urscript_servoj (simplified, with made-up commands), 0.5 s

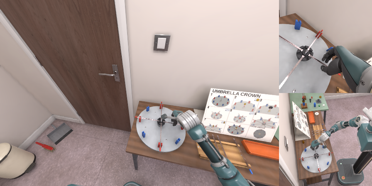R joints 30 31 -42 114 20 -85 39, 525 -75 71, 1 -3 -100, 99 14 0, 15, tips 15 32 125, 24 61 125, 6 62 126, -10 41 65, -22 40 58. Torso joints 660. Base. Camera 132 26 638, 70 26 -67, 34 -94 0
servoj([0.5318, 0.5356, -0.7356, 1.9886, 0.3434, -1.4846, 0.6861])
rq_move(216)
set_thumb([0.015, 0.032, 0.125])
set_index([0.024, 0.061, 0.125])
set_middle([0.006, 0.062, 0.126])
set_ring([-0.010, 0.041, 0.065])
set_little([-0.022, 0.040, 0.058])
set_torso([0.660])
set_base([0.000, 0.000, 0.0000])

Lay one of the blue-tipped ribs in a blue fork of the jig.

servoj([0.5429, 0.6348, -0.6016, 2.0837, 0.3722, -1.6704, 0.8484])
set_middle([0.006, 0.062, 0.125])
set_ring([-0.010, 0.041, 0.066])
set_little([-0.021, 0.040, 0.059])
